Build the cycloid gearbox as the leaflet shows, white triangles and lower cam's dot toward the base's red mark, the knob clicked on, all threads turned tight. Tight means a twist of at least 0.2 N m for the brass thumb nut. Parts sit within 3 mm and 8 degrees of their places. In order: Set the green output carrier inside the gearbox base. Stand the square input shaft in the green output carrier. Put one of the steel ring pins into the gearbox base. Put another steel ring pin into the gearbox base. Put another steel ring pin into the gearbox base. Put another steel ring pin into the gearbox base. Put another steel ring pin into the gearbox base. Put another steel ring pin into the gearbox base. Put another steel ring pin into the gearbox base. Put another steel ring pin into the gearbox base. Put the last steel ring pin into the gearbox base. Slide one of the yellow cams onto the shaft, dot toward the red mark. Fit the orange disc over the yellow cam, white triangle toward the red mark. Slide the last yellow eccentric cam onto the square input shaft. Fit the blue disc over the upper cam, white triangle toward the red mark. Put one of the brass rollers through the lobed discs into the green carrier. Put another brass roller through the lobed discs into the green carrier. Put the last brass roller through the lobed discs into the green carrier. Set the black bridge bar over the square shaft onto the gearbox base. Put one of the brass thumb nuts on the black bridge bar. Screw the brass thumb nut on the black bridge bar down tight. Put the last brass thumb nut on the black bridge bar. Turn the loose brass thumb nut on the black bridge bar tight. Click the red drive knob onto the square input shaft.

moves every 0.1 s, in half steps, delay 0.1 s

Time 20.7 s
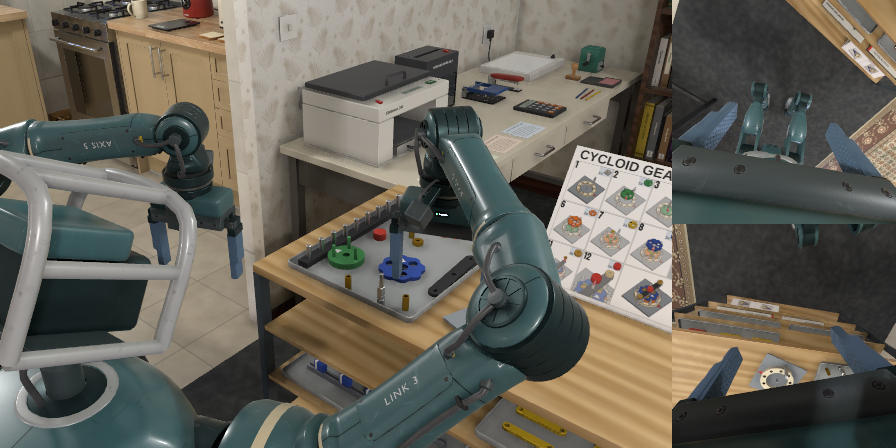C528 R534624437501600500405500530110e542588364 L448629453500600500595500468110e374587453

hold
R500496500 L500496500
R500484500e500484500 L500484500e500484500
R500468500e500466500 L500468500e500466500
R500456500e500456500 L500456500e500458500
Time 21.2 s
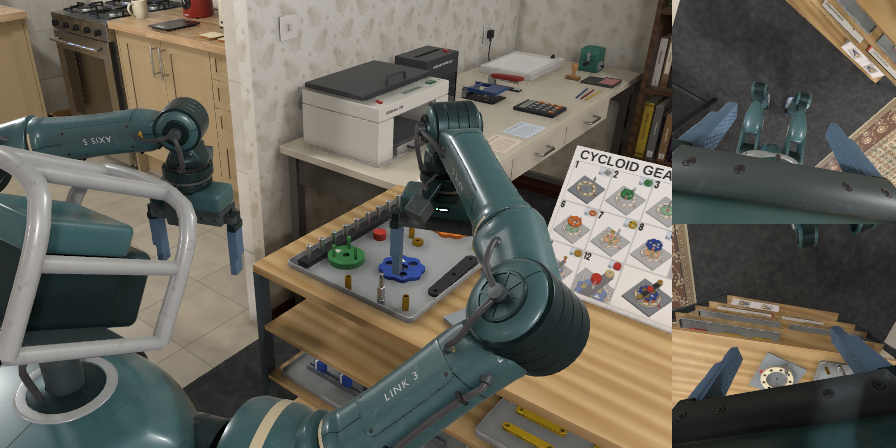C528 R534622437501600500405500530110e542586364 L448626454500600500595500468110e374586453

R500448500e498456502 L500448500e502456498
R500452500e498458502 L500452500e502458498
R500458500e498460500 L500458498e500460500
R500462500e500460500 L500462500e500462500
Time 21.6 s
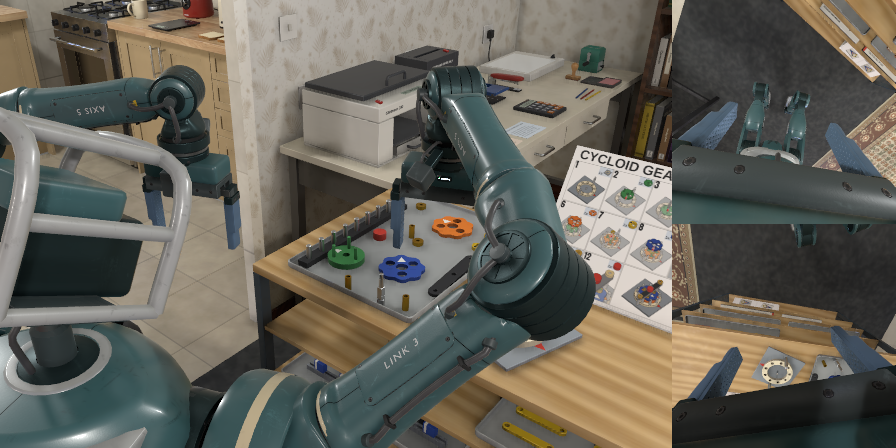C528 R534610437501600500405500530110e541574364 L448614453500600500595500468110e374574453

R500464500e500462500 L500464500e500462500
R500464500e500462500 L500464500e500462500
R500462500e502462500 L500464500e500462500
R500470500e504464498 L500470500e498462502
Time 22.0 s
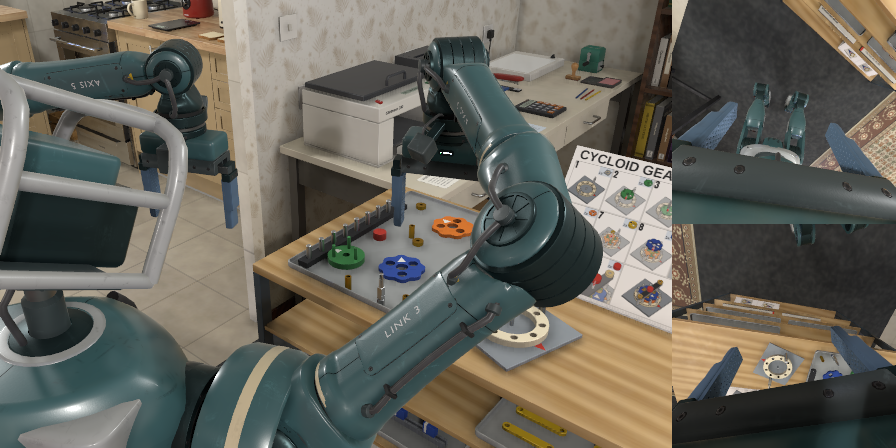C528 R534601437501600500405500531110e541566364 L448606453500600500595501468110e374565453

R500486500e504476498 L500484500e498474504
hold
hold
hold
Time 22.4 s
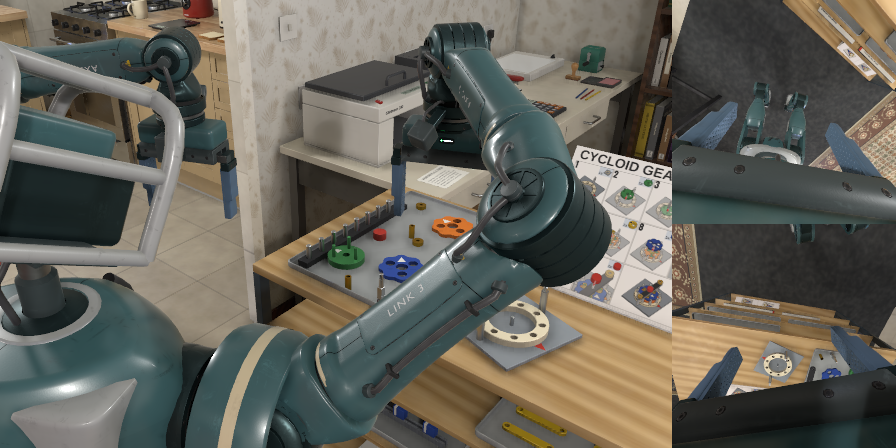C528 R534600437501600500405500531110e542563364 L448604453500600500595501468110e374562453

L500498500
hold
B502501500
B508504501
B516508503
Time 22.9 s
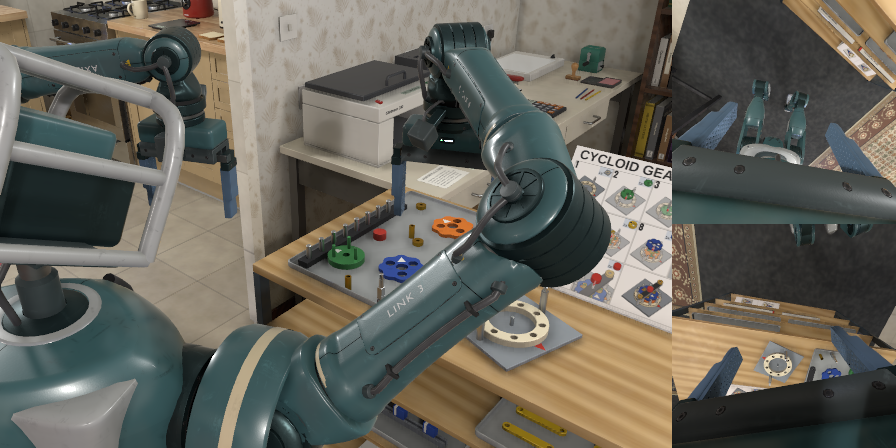C528 R534599437501600500405500530110e542563366 L447604454500600501595501468110e374562455

B524513505
B531516506
B538519506
B543522507
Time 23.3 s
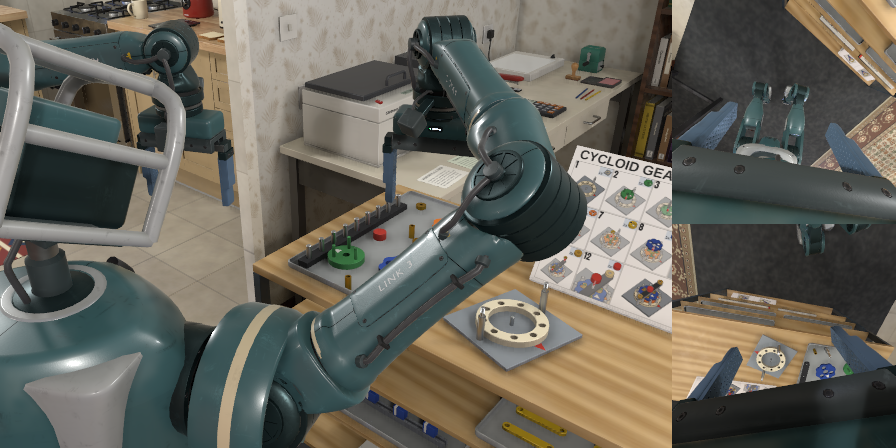C528 R531599449501600501404500529110e540563377 L445604465500600501595501470110e371562464

B548525508
B552528510
B556529510
B558530510
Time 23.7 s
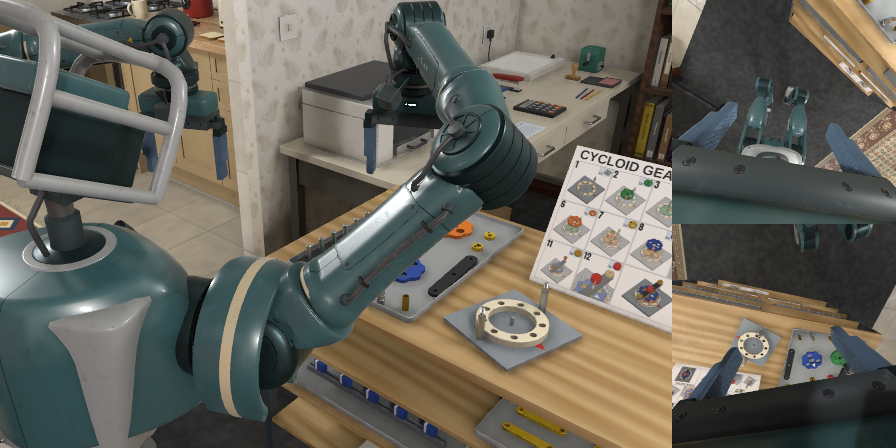C528 R525599475501600500404500527110e536563403 L438604489500600500596501472110e365562486

B559531510
B560532511
B560532511
B559531511
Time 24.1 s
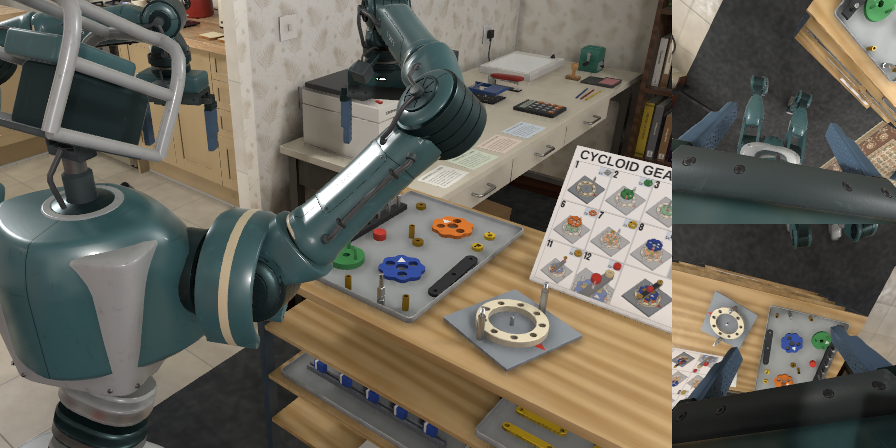C528 R516599508501600500403500524110e530563436 L429604518500600500597500475110e356562513

B557529510
B554528509
B549526508
B545523508
